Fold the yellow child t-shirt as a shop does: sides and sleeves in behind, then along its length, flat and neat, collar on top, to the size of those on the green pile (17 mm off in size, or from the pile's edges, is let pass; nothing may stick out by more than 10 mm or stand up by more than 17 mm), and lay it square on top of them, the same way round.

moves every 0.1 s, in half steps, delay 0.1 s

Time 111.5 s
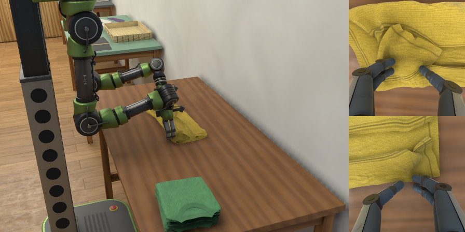C525 R490714652508600503531500405017t500484645i512518647m488519647e410672606 L481715714500600500531500405042t500530644i512472645m488470646e392672715

R511482483t500496501 Li500507500
R508480486 Lt500499501m500503501
R507478487
R505476489 Lt500501502i500501501m500501501
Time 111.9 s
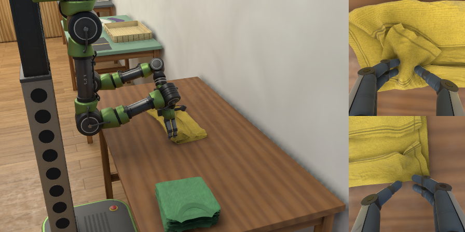C525 R492711649508600503531500405021t500481646i512519647m488519647e411672607 L481715714500600500531500405031t500525643i512478645m488476646e392672715

R505476491 Lt500501501
R505478494
R503482497
hold
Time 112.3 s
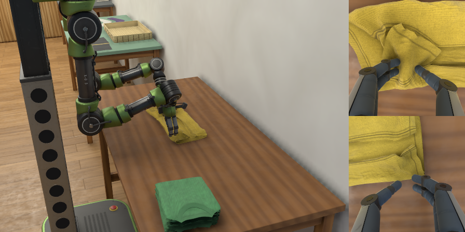C525 R493708648508600502531500405021t500481646i512519647m488519647e413672607 L481714714500600500531500405031t500525645i512478646m488476646e392672715

R499494499
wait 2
Lt500502500
Lt500505501i500496501m500496501
Lt500510501i500489501m500490501
